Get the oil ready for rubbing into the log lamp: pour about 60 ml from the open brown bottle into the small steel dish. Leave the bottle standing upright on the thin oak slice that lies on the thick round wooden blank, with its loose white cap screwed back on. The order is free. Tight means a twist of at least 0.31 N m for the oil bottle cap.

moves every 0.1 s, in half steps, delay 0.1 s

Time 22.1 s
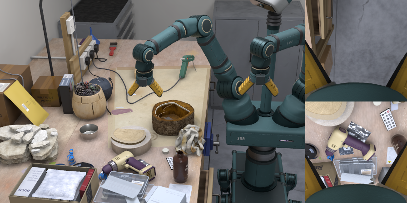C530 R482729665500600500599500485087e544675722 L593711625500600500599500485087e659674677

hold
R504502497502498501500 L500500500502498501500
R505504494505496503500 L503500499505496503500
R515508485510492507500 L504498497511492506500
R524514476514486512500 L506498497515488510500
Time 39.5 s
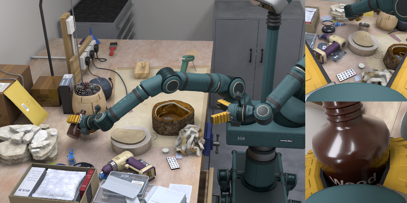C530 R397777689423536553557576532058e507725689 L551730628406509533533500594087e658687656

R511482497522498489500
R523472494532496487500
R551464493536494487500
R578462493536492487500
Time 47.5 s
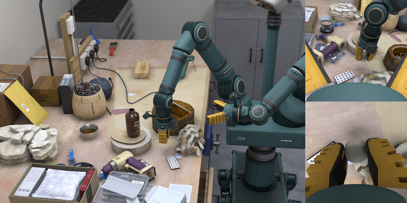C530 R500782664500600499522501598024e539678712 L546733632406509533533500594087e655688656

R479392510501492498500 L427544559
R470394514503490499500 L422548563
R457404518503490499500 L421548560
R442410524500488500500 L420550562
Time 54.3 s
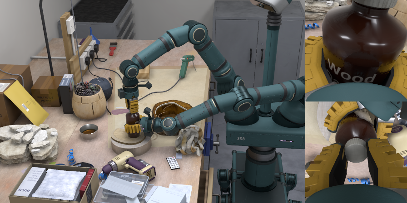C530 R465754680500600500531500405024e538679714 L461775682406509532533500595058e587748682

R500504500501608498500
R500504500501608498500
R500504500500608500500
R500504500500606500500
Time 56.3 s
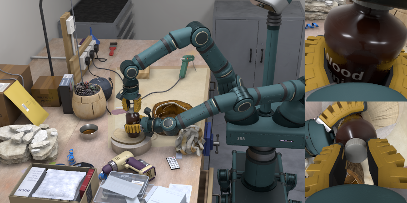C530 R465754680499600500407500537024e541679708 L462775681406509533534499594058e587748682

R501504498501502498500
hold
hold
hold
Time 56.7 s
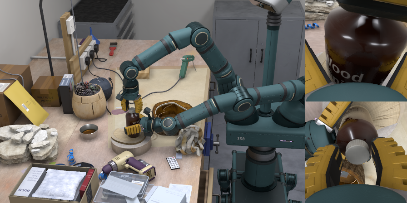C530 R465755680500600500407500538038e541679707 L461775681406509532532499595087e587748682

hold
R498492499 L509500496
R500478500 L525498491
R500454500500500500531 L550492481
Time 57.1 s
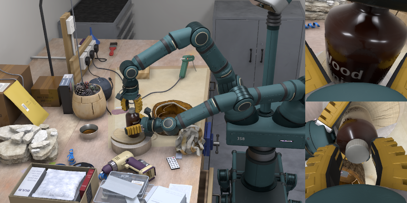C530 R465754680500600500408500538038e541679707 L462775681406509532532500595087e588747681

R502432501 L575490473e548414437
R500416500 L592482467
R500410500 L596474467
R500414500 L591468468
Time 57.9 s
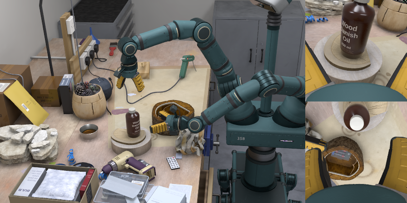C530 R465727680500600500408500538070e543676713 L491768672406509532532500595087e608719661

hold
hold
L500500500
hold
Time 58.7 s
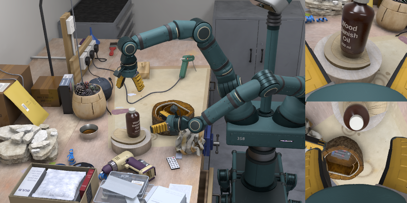C530 R465727680500600500408500538070e543676713 L491767671406509532532500595087e608718661

hold
hold
hold
hold
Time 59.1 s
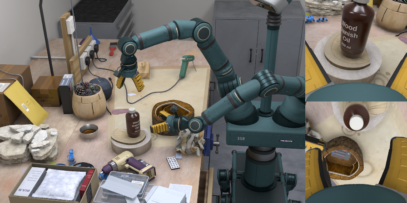C530 R465727680500600500408500538070e543676713 L491767671406509532532500595087e608718661

hold
hold
hold
hold
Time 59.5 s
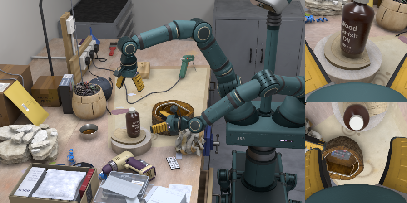C530 R465727680500600500408500538070e543676713 L491767671406509532532500595087e608718661

done
